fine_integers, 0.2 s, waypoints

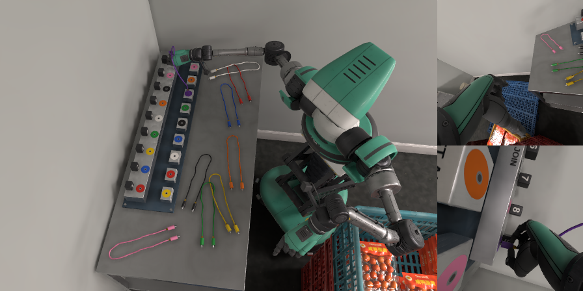R 397 -830 85, 15 -88 -44, 99 13 8, 1, tips 14 36 106, 18 59 109, 6 45 63, -10 44 56, -22 42 51. L 518 312 316, 0 0 -100, -100 0 0, 72, tips 15 12 123, 16 -105 124, 6 -43 74, -10 -40 66, -22 -39 60. Base. Camera 846 467 1412, -25 -45 -86, -86 51 -2
39664,-82956,8479,14461,15654,-8035,68,1363,3626,10612,1795,5919,10940,641,4469,6265,-1013,4365,5568,-2176,4157,5068,51774,31160,31628,22211,-22200,26,7176,1515,1230,12299,1560,-10548,12382,607,-4344,7408,-1025,-4021,6636,-2157,-3903,5986,0,0,0

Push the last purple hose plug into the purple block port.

39469,-83311,6754,14756,15251,-7496,0,2155,6407,8443,2545,3015,8520,639,4516,6228,-1023,4375,5544,-2127,4152,5090,51870,30990,31637,22215,-22200,-5,7167,1509,1203,12308,1575,-10566,12421,606,-4343,7397,-1039,-4026,6699,-2127,-3914,5981,2,9,3
